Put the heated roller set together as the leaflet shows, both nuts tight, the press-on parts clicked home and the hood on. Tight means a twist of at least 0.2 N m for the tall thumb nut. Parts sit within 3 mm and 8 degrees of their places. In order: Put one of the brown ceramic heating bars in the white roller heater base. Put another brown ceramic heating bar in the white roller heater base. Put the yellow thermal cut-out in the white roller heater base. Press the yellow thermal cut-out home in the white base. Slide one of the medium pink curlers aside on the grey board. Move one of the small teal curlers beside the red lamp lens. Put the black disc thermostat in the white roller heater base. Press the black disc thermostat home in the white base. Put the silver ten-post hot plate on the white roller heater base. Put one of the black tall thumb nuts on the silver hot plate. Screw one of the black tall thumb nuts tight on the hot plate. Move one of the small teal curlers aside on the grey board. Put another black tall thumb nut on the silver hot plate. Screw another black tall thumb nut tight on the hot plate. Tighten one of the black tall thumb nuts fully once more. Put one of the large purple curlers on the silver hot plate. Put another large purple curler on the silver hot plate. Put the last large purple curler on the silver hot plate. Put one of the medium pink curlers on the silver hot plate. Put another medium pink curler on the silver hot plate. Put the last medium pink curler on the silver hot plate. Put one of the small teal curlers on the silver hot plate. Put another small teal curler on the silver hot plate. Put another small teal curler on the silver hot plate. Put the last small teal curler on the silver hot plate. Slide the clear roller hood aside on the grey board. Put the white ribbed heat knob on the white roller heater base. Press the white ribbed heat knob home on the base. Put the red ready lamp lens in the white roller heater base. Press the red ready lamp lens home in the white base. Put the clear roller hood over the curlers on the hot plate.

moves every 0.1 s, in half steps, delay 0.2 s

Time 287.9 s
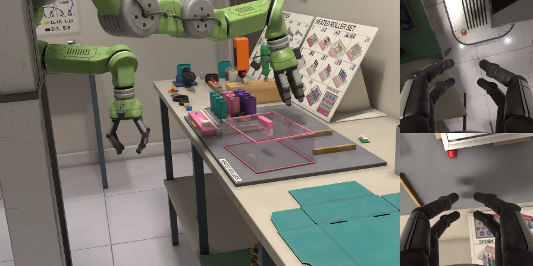C517 R561600631519598502491500600023t518480646i518520647m482520647r482480646e494533576 L443628628500600500400500505040t518528647i518472647m482472647r482528647e369548630

R492520486
R495512494
hold
hold
hold
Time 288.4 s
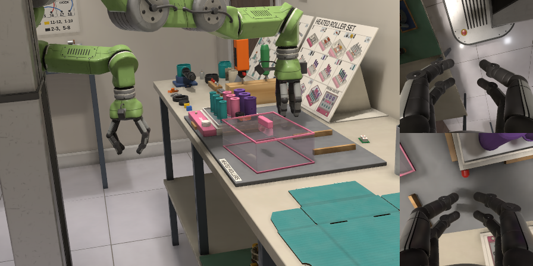C517 R558607625500600500496500600023t518480646i518520647m482520647r482480646e500530576 L444628628500600500400500505040t518528647i518472647m482472647r482528647e369548629

R499490498501506502500r500501500
R497484500501514502500
R496490498500532500500
R493498497500548500500m500499500e496510498
R493498497500556500500
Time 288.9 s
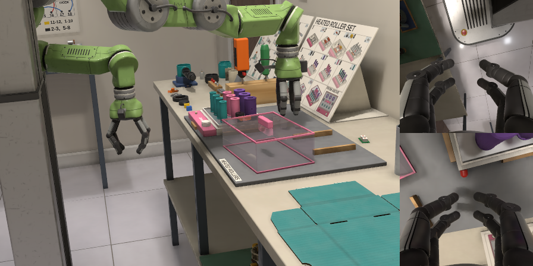C517 R558605625500600500501500600023t518480646i518520647m482520647r482481646e500529576 L444628628500600500400500505040t518528647i518472647m482472647r482528647e369548629

R492500499500560500500
R493500500501562502500
R493500497501560502500e499502498 Le500498500
R493498497500560500500e495514496 Le500496500
R492500499500562500500
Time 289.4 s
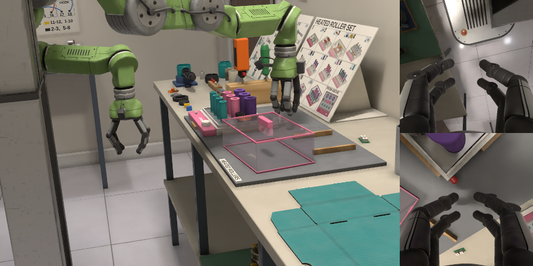C517 R556605625499600501556500583023t518480646i518520647m482519647r482481646e499530575 L443628628500600500400500505040t518528647i518472647m482472647r482528647e368548629

R492502499501560502500
R493500497501560502500
R493500497500562500500
R494500499500560500500e493506497 Le500498500
R493500497500560500500e492516496
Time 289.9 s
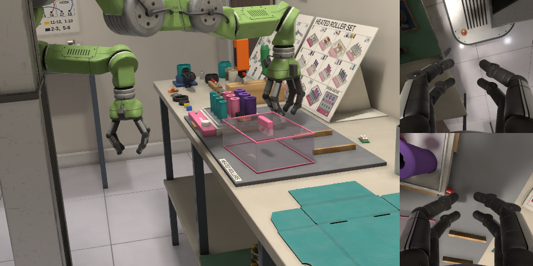C517 R555605625499600501590501544023t518480646i518520647m482519647r482481646e498530574 L444628628500600500400500505040t518528647i518472647m482472647r482528647e369548629

R493500497500560500500
R494500499502560499500
R494500499502560499500
R493500497500560500500
R493498497500562500500e493504497 Le500498500
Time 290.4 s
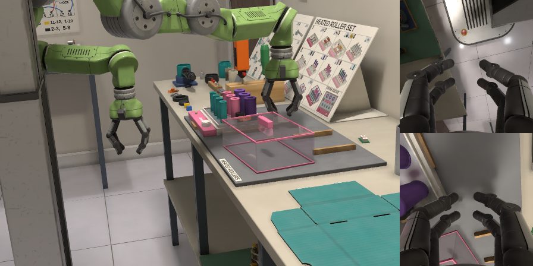C517 R554606625500600502599500487023t518480646i518520647m482519647r482481646e497531574 L444628628500600500400500505040t518528647i518472647m482472647r482528647e369548629

R493500497502562499500e491518494 Le500496500
R492502499502560499500
R492500499500560500500
R493500497500560500500
R493500497500560500500e494500499
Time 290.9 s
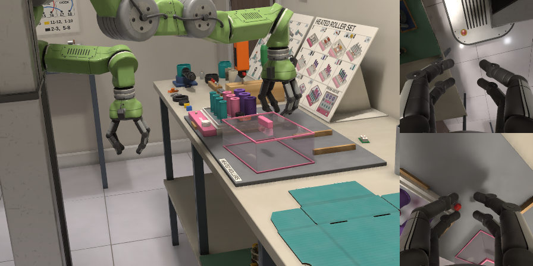C517 R552606625502600502572500431023t518480646i518520647m482519647r482481646e494532573 L443628628500600500400500505040t518528647i518472647m482472647r482528647e369548629

R492500499500560500500
R493498500502552499500
R494500499502542499500
R496506498500528500500
R496510498500516500500e500512503 Le500498500
